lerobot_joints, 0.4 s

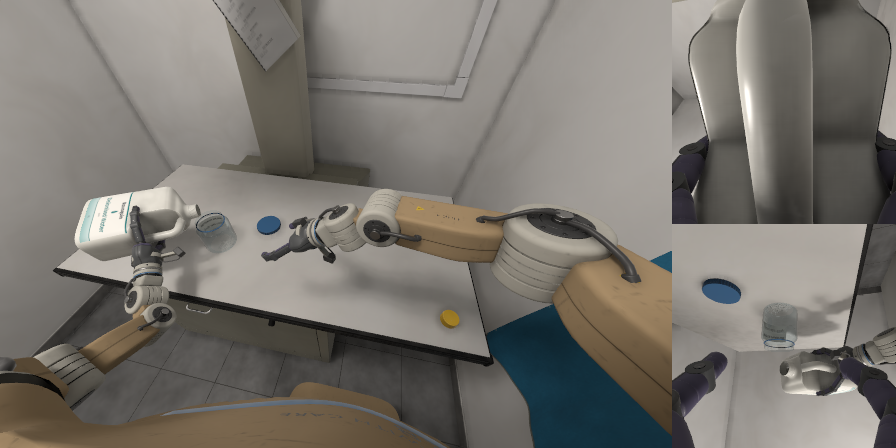R joints 79 -12 -99 67 -27 -9 -2, 424 229 1029, 24 75 -62, -95 31 0, 92, tips 0 -55 146, 0 54 147. L joints 3 34 -21 52 57 15 57, 438 654 990, 82 53 24, 19 15 -97, 111, tips 0 69 144, 0 -58 148. Torso joints 603. Camera 96 21 1473, 67 13 -73, 19 -98 0
{"right_j1.pos": 79.1, "right_j2.pos": -11.5, "right_j3.pos": -98.9, "right_j4.pos": 66.7, "right_j5.pos": -26.7, "right_j6.pos": -9.5, "right_j7.pos": -2.2, "right_grip.pos": 73, "right_thumb_x.pos": 0.0, "right_thumb_y.pos": -54.7, "right_thumb_z.pos": 146.3, "right_index_x.pos": 0.0, "right_index_y.pos": 53.8, "right_index_z.pos": 146.5, "left_j1.pos": 2.6, "left_j2.pos": 34.2, "left_j3.pos": -20.8, "left_j4.pos": 52.2, "left_j5.pos": 56.9, "left_j6.pos": 14.7, "left_j7.pos": 56.9, "left_grip.pos": 88, "left_thumb_x.pos": 0.0, "left_thumb_y.pos": 69.5, "left_thumb_z.pos": 144.4, "left_index_x.pos": 0.0, "left_index_y.pos": -58.5, "left_index_z.pos": 148.4, "t1.pos": 603.4}

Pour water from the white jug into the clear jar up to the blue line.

{"right_j1.pos": 79.0, "right_j2.pos": -11.5, "right_j3.pos": -98.9, "right_j4.pos": 66.8, "right_j5.pos": -26.7, "right_j6.pos": -9.5, "right_j7.pos": -2.2, "right_grip.pos": 73, "right_thumb_x.pos": 0.0, "right_thumb_y.pos": -54.9, "right_thumb_z.pos": 146.3, "right_index_x.pos": 0.0, "right_index_y.pos": 53.6, "right_index_z.pos": 146.5, "left_j1.pos": 1.6, "left_j2.pos": 35.5, "left_j3.pos": -22.1, "left_j4.pos": 55.2, "left_j5.pos": 58.0, "left_j6.pos": 12.1, "left_j7.pos": 53.1, "left_grip.pos": 76, "left_thumb_x.pos": 0.0, "left_thumb_y.pos": 25.4, "left_thumb_z.pos": 146.9, "left_index_x.pos": 0.0, "left_index_y.pos": 1.2, "left_index_z.pos": 136.3, "t1.pos": 603.6}
